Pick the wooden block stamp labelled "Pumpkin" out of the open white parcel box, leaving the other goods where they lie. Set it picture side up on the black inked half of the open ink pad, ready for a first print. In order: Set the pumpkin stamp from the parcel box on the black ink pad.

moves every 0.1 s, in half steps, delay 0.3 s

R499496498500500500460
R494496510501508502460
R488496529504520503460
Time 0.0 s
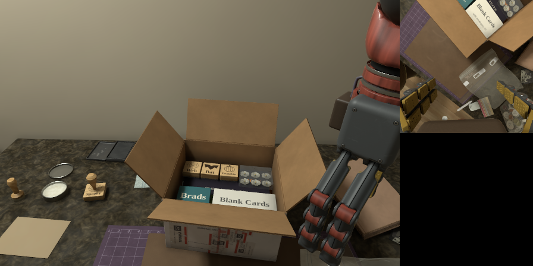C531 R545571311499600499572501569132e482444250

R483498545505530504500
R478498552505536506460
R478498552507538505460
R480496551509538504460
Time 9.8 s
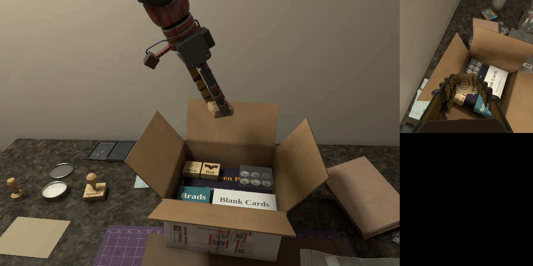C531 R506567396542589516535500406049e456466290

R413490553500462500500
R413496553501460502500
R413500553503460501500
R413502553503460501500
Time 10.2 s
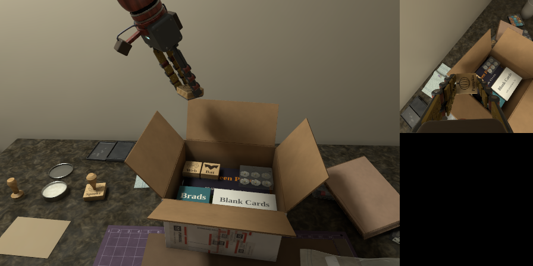C531 R486562409536589528563499423049e448464291

R413506553502460499500
R410508556501460502500
R410514556501460502500
R409520559503462501500
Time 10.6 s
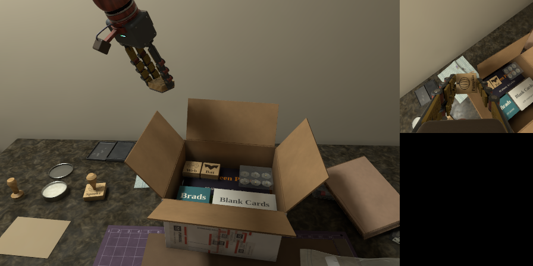C531 R470563419527589537581499441049e444467294

R411526558503462501500
R410534556503462501500
R414540556503466501500
R419552552501476502500
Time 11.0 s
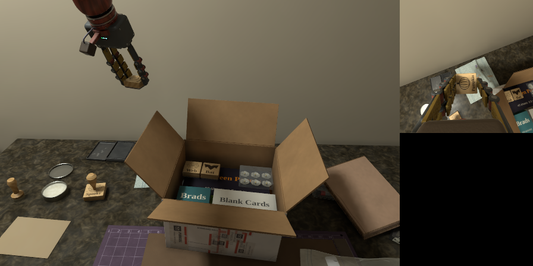C531 R448568434514589543595499470049e437479302

R428562547501488502500
R446576535503496501500
R464582521
R484568508
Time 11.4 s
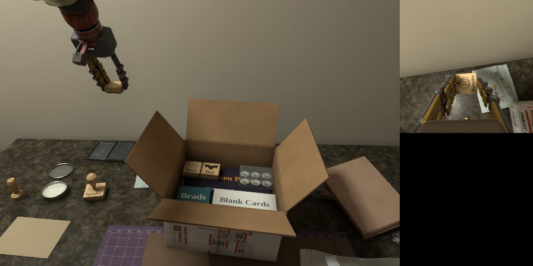C531 R431579447506590544599500488049e431499312

R496548497
R503522492
hold
hold
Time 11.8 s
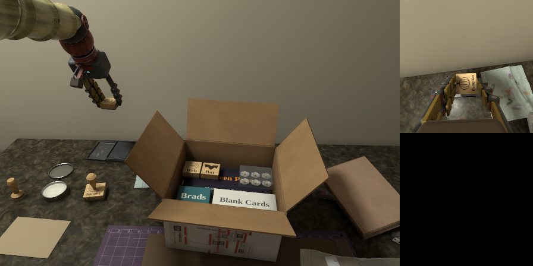C531 R426594451506589545599500488049e429513315

hold
hold
hold
hold
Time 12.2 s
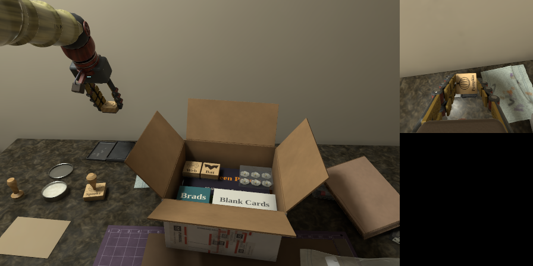C531 R426596451506589545599500488049e429514315

R502494490
hold
hold
hold
hold
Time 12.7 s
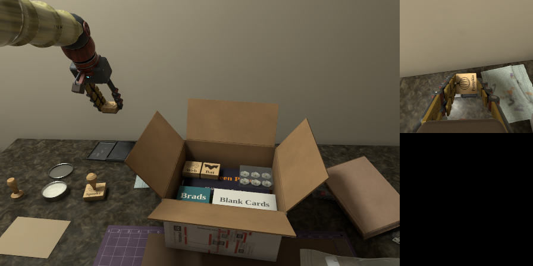C531 R426596451506589545599500488049e429514315

R501498493
R501508493e498540505
R501522493e498554505
R501536493e498564505
R501536493e498562505
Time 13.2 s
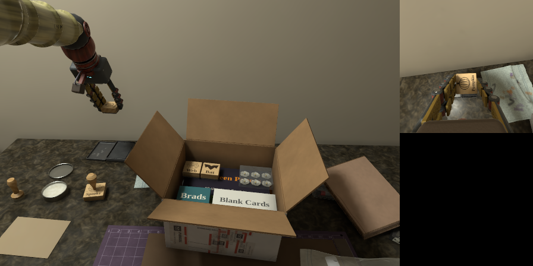C531 R426596450506589545599500488049e429515315

R501528493e498558505
R501524493e497558504
R501520493e498558505
R499524494e498558505
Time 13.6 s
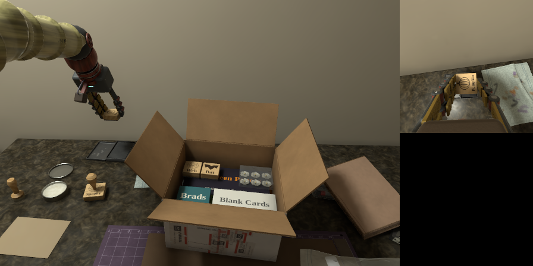C531 R426603450506589545599500488049e429520315

R499516494e497550504
R499512494e497546504
R501514493e499548503
R502520490e498552505
